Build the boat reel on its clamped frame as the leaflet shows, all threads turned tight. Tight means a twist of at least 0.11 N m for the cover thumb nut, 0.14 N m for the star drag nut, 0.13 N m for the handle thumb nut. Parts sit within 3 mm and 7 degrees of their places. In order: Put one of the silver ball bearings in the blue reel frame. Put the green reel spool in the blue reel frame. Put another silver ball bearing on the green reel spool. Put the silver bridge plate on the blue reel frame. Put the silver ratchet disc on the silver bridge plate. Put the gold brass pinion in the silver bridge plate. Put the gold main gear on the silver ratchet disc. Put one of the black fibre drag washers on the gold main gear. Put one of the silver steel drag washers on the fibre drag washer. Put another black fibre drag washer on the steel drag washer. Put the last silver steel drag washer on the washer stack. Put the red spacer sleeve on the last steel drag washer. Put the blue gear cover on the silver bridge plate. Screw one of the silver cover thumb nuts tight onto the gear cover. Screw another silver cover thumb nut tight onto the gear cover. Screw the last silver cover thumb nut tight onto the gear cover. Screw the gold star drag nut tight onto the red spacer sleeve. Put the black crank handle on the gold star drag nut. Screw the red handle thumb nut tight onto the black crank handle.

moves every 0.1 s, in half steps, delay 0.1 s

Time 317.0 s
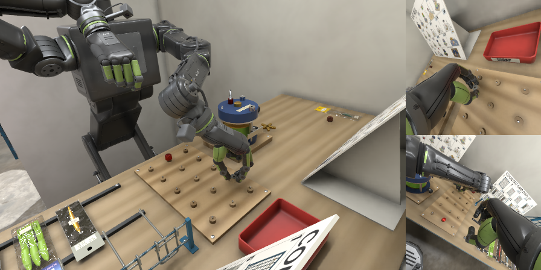C530 R452544385500600500572500431014t518527606i518567608m506543574r490540566l478539560e367486368 L512589357500600500400500502008t515463623i524439625m506441624r490458557l478459551e493535435

L500446537500494500500
L499426550500492500500t503485494i497510496r500499499
Re500502500 L497418557500492500500t503483493i497512496m500507497e550456531
L497414561500490500500t503480492i497513495m500508496e546442536
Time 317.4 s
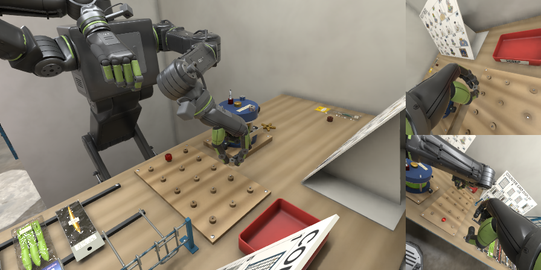C530 R452544385500600500572500431014t518527606i518567608m506543574r490540566l478539560e367486368 L512579364500600500400500497008t515463623i524439625m506441624r490458556l478458551e502530439

L496418570500490500500e544426540
L496426580501490502500i498514495e542418548
L496444590501490502500e541418557
L496468600503490500500e537428562
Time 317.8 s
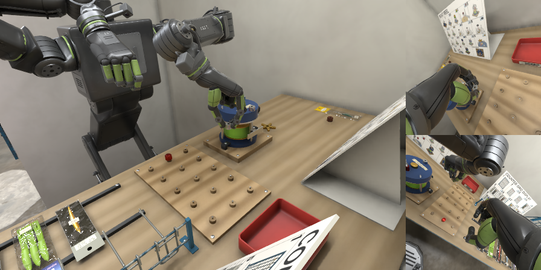C530 R452544385500600500572500431014t518527606i518567608m506543574r490540566l478539560e366486368 L511562379501600499400501490008t515463623i524439625m506441624r490457556l478458550e512515448

L495486602503490500500e531432564
L496500600501492502500e523434562
L496508587501492502500e513442552
L497514564e504458536
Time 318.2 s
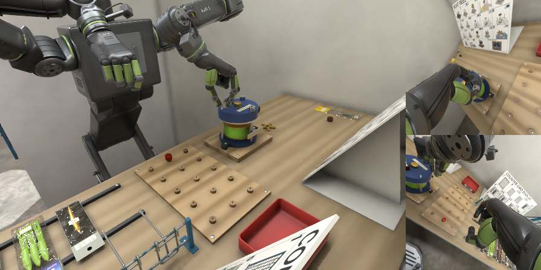C530 R452544385500600500572500431014t518527606i518567608m506543574r490540566l478539560e366486368 L510559400501600499401501484008t515463623i524440625m507441624r490457556l478458550e520500462

L498510538503496500500e500476520
L500504517t503483493i497511496m499507497e497490507
L499500506t503485494i497510496m499505497
L498498501501500502500t503487495m500505498
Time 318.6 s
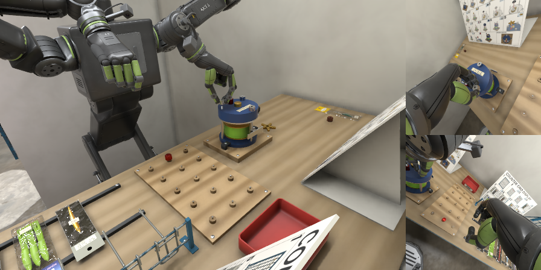C530 R452544386500600500572500431014t518527606i518567608m506543574r490540566l478539560e366486368 L509561409501600500402501480008t515463623i524440625m506441624r490457556l478458550e520494468

Lm500504498
hold
hold
hold
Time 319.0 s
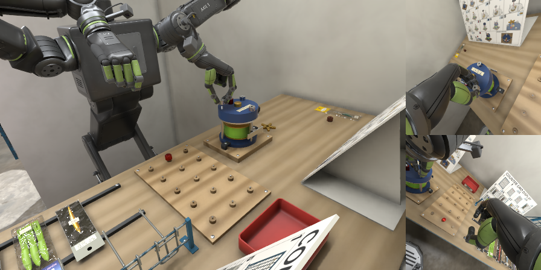C530 R452544385500600500572500431014t518527606i518567608m506543574r490540566l478539560e366486368 L509561409500600500402500480009t516464623i523439625m506441624r490457556l478458550e520494468

L501498502
L501500502
L501504502
L500512503
L500518503
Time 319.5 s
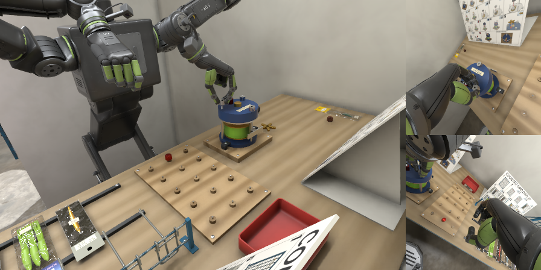C530 R452544385500600500572500431014t518527606i518567608m506543574r490540566l478539560e366486368 L509562409500600500402500480009t516464623i523439625m506441624r490457556l478458550e520494468

L500514503
Lt501485495
Lt501486496i499510497
Lt502483494i499511496m500505498
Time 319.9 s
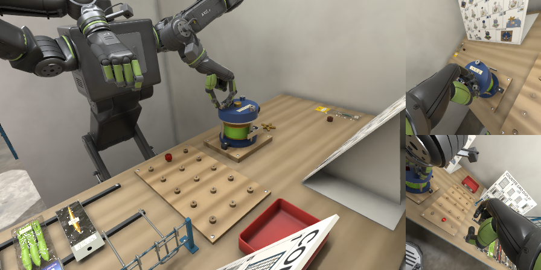C530 R452544386500600500572500431014t518527606i518567608m506543574r490540566l478539560e366486368 L509565409500600500402500480009t515464623i523440625m506441624r490457556l478458550e520496467

Lt502484494i499510496
L501498502498506501500
L502498503498514501500t503483494
L502498503499524498500t503485494i498509497
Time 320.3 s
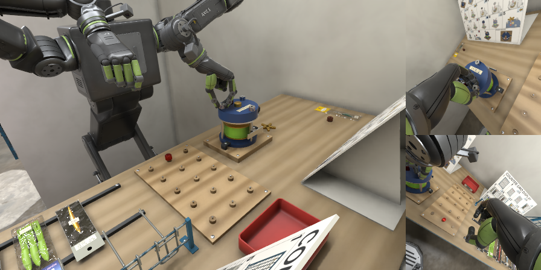C530 R452544385500600500572500431014t518527606i518567608m506543574r490540566l478539560e366486368 L509565409500600500402500482008t515464623i524440625m506441624r490457556l478458550e521496467

L502498503499538498500
L502498503500566500500t502488496i498507498m500502499
L504498502500592500500t502486495i499508497m500503499e538502576
L504498502500604500500
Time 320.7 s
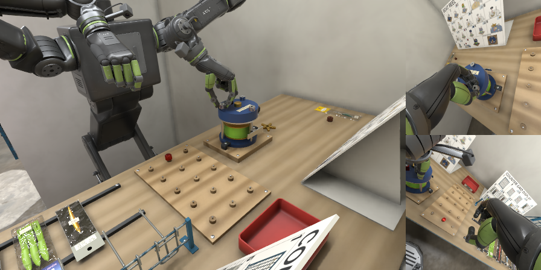C530 R452544385500600500572500431014t518527606i518567608m506543574r490540566l478539560e366486368 L510565410500600500401500514009t515464623i523440625m506442624r490457556l478458550e525496474

L504498502500608500500
L504498502500606500500i498507498e535530596
L504498502500602500500m500502499e522522585
L503498500500592500500
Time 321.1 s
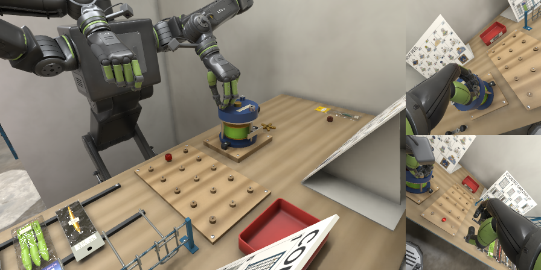C530 R452544386500600500572500431014t518527606i518567608m506543574r490540566l478539560e367486368 L510565410500600500440500580009t515465624i524441625m506442624r490457556l478458550e533500494

L503498500500582500500e511522546
L501500502500574500500
L501500502498574501500
L501500502498574501500e508528501
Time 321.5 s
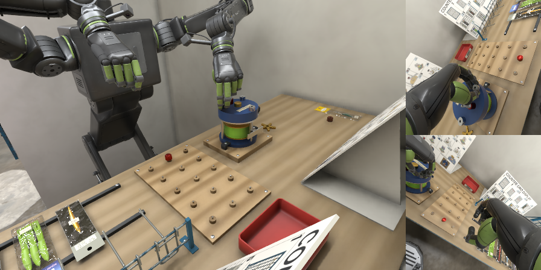C530 R452544386500600500572500431014t518527606i518567608m506543574r490540566l478539560e366486368 L510564410500600500499500600009t516464623i523439625m506442624r490457556l478458550e536504504

L501500502500572500500
L500500500503578500500t500488496i499510497
L500502500501584502500
L498502501501592502500
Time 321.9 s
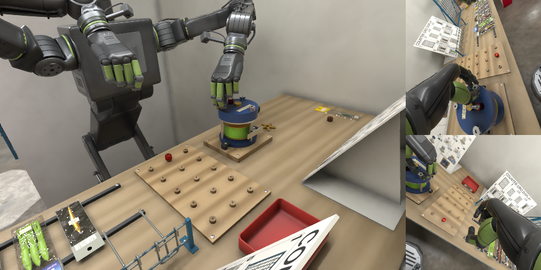C530 R452544386500600500572500431014t518527606i518567608m506543574r490540566l478539560e367486368 L511564409501600500552500585009t516464623i524439625m506441624r490457556l478458550e538511502

L498502501501600502500e491524420
L497502502503608500500
L497500502503610500500
L495500504503610500500e465512397
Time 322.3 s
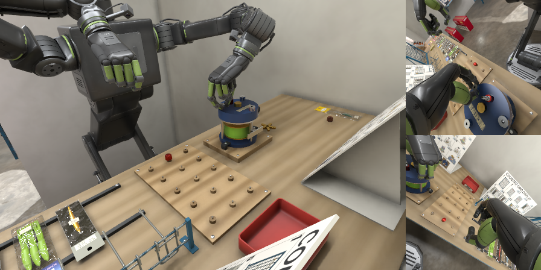C530 R452544386500600500572500431014t518527606i518567608m506543574r490540566l478539560e367486368 L511564409501600499596499529008t515463623i524439625m506441624r490457556l478458550e536518486

L495500504503610500500
L495500504503584500500
L496500505503542500500
Lt503486496i498509497
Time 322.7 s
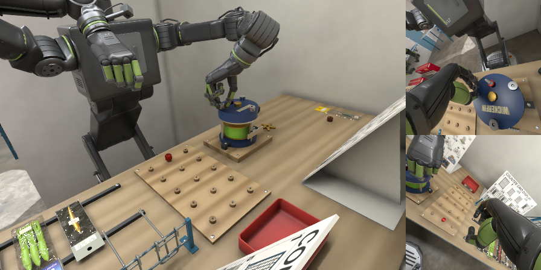C530 R452544385500600500572500431014t518527606i518567608m506543574r490540566l478539560e366486368 L510564408500600499590499456008t514464623i524441625m506441624r490457556l478458550e529520468

hold
hold
L499500506503492500500t502493498i499504499m500501500e501496504
L499500506500478500500t500500499i501500500m500501500
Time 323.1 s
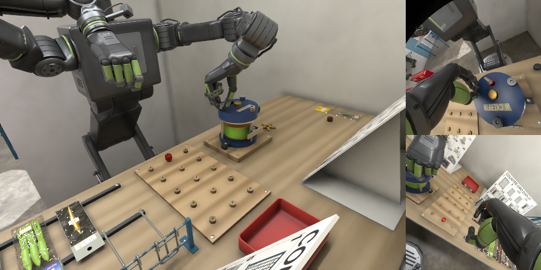C530 R452544385500600500572500431014t518527606i518567608m506543574r490540566l478539560e366486368 L510564408500600499588499452009t514465624i524441625m506441624r490457556l478458550e528520467

L499494506500444500500t500502500i500498500m500498500
L502490506500408500500t500503500i500497500m500497500e536494573
L502486506500392500500e537486595
L501486504498388501500e531482604
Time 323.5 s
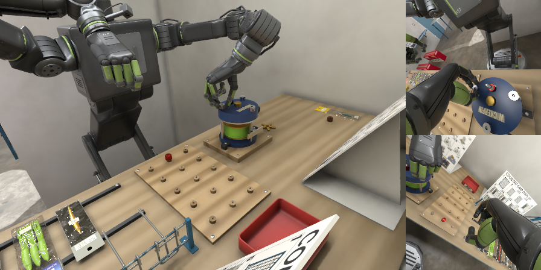C530 R452544385500600500572500431014t518527606i518567608m506543574r490540566l478539560e366486368 L510564409501600500600499490013t513467624i524439625m506439624r490457556l478458550e533519476

L500490503498386501500e522480602
L500494503498388501500e513474592
L497494502496400501500e501456576
L497496502496410501500m500501500
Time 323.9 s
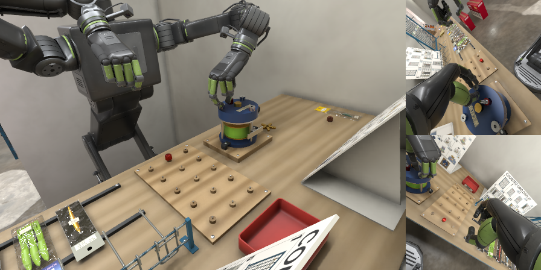C530 R452544386500600500572500431014t518527606i518567608m506543574r490540566l478539560e366486368 L511562409501600501574499567016t513468624i524437625m506438624r490457556l478458550e537514497

L497496502498418501500
L497496502498424501500t501501500i500499500r500501502l500501501e483444517
L498496501498426501500
L497496502500426500500m500499500r500501504l500501503e487466492
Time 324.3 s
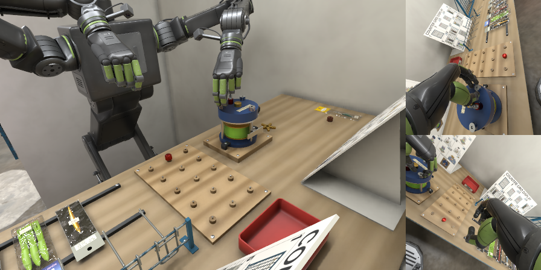C530 R452544386500600500572500431014t518527606i518567608m506543574r490540566l478539560e366486368 L511562410500600500521500598016t514469624i524437625m506439624r490457556l478458551e535502505

L496498501500424500500t501501500m501498501r500501504e499498478
L497496500497422500500l501502506
L499498498497414500500i499499500m500498501r500502504
L496496498500402500500l500500503
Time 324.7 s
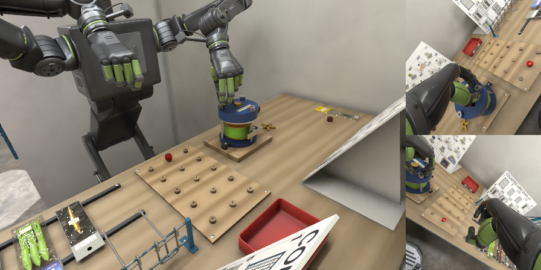C530 R452544386500600500572500431014t518527606i518567608m506543574r490540566l478539560e367486368 L510562410500600500465500594018t515470624i524437625m506437625r490459561l478460554e533498501

L494498499500392500500m500499500r500501503l500500502e461464402
L494504499500388500500
L497508500500386500500r500500502e451484395
L498512501500386500500l501500501e450496400
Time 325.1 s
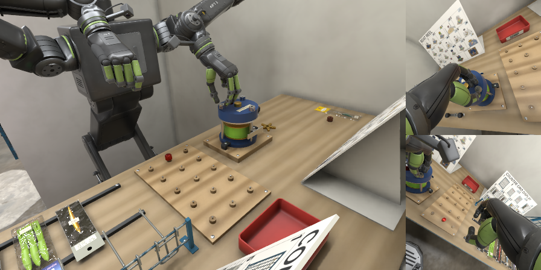C530 R452544386500600500572500431014t518527606i518567608m506543574r490540566l478539560e367486368 L510563410500600499409500542019t515470624i523436625m506436625r490461564l478461558e526492483

L497512502502408499500r500499501e462506424
L495506504503454500500e481508460
L498500504501488502500
hold
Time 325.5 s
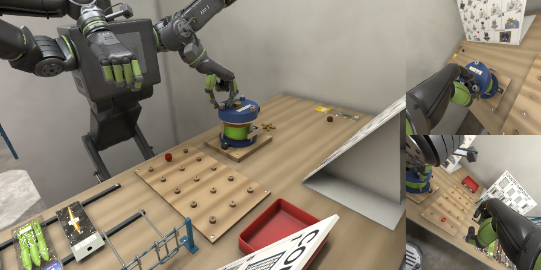C530 R452544385500600500572500431014t518527606i518567608m506543574r490540566l478539560e367486368 L510565409500600500402500481019t515470624i523436625m506436625r491460566l479461559e519492468

L500498503500500500500
L501498502500502500500t500497500i500505500m500505500
L501498502500508500500
L500498503500518500500i500505500m500505500
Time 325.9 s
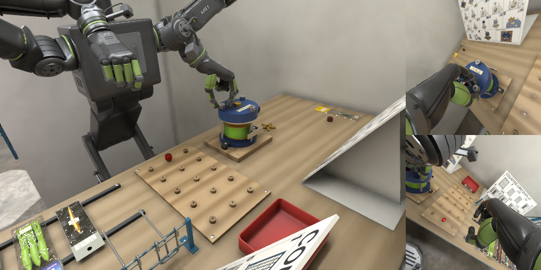C530 R452544386500600500572500431014t518527606i518567608m506543574r490540566l478539560e366486368 L510565410500600500402500481018t515469624i523437625m506437625r491460566l479461559e519492468

L500498503500528500500t500501500i500501500m500499500
L500498503500548500500t500495499i500503499m500502499l500500499
L502498503500578500500t501490497i499505498m500504498r500500497l500500497e529496560
L502498503500598500500t501486496i499507497m500507497
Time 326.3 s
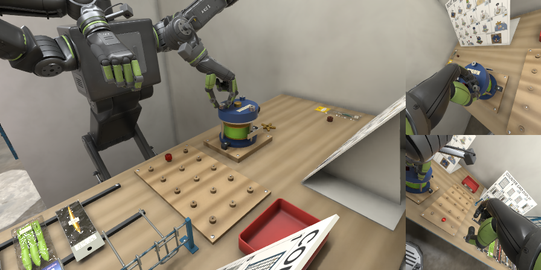C530 R452544385500600500572500431014t518527606i518567608m506543574r490540566l478539560e366486368 L510565409500600500400500504013t515468624i524440626m506440625r491460565l479461559e522492472

L502498503500606500500t501489496i499505498m500504498r500500497l501500497
L504498505500606500500t501488496i499506498r499500497l501499498
L504498505500604500500t500487496m499504498l500500498e534534591
L502498503500598500500i499508498m499505498r500500497l500500498e520520579
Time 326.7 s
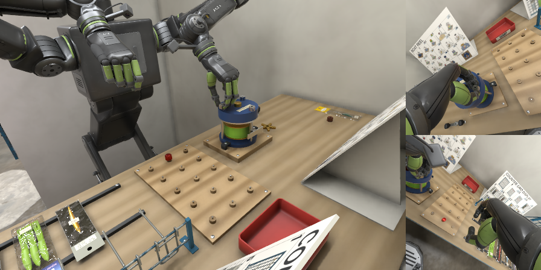C530 R452544386500600500572500431014t518527606i518567608m506543574r490540566l478539560e366486368 L510565410500600500431500572010t516466623i524440625m507442624r490460562l479460556e531496491

L502498503500586500500l500500498
L504498502498576501500i498509497r500499497l500499498
L504500502498572501500i498511496m500506498l500499498
L502500503501568502500e509522509
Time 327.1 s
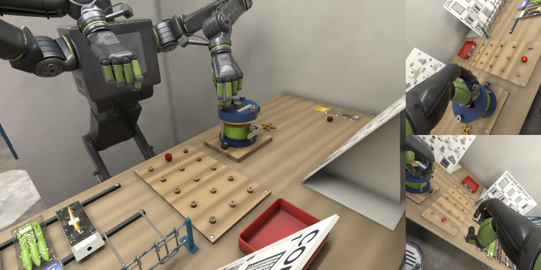C530 R452544386500600500572500431014t518527606i518567608m506543574r490540566l478539560e366486368 L510565410501600500490500600008t516464623i524439626m506442624r490460559l479460553e534501504

L501500502501566502500t499488496r500499499l500499499
L501500502501570502500
L502500503501576502500
L502502503503582500500r499499499l500499499
